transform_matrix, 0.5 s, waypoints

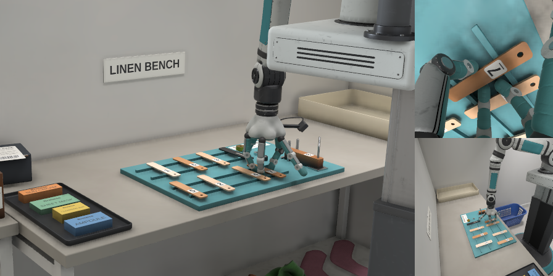R 431 -219 30, 0 0 -100, 22 98 0, 28, tips 0 -26 147, 110 -36 132, 14 20 147, -9 13 148, -111 -36 131. Camera -512 1264 596, 59 -77 -27, -79 -61 3
matrix: -0.976 0.219 0.000 0.431 0.219 0.976 0.002 -0.219 0.000 0.002 -1.000 0.030; gripper: 0.028; thumb: 0.000 -0.026 0.147; index: 0.110 -0.036 0.132; middle: 0.014 0.020 0.147; ring: -0.009 0.013 0.148; little: -0.111 -0.036 0.131

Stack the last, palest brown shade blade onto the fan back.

matrix: -0.976 0.219 -0.002 0.431 0.219 0.976 0.001 -0.220 0.002 0.001 -1.000 0.029; gripper: 0.006; thumb: 0.000 -0.014 0.141; index: 0.107 -0.034 0.135; middle: 0.008 0.012 0.142; ring: -0.003 0.004 0.142; little: -0.107 -0.035 0.135
